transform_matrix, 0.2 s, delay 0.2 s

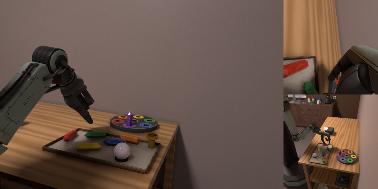R 595 77 884, 47 -33 -82, 59 80 2, 16, tips 19 31 148, 20 81 150, 8 52 89, -13 48 80. Base. Camera 104 -469 1098, 82 54 -16, 56 -83 7
matrix: -0.654 0.595 0.467 0.595 0.495 0.804 -0.330 0.077 -0.572 0.016 -0.820 0.884; gripper: 0.016; thumb: 0.019 0.031 0.148; index: 0.020 0.081 0.150; middle: 0.008 0.052 0.089; ring: -0.013 0.048 0.080
base: 0.000 0.000 0.000

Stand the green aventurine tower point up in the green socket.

matrix: -0.646 0.602 0.468 0.605 0.501 0.798 -0.335 0.070 -0.576 0.018 -0.818 0.840
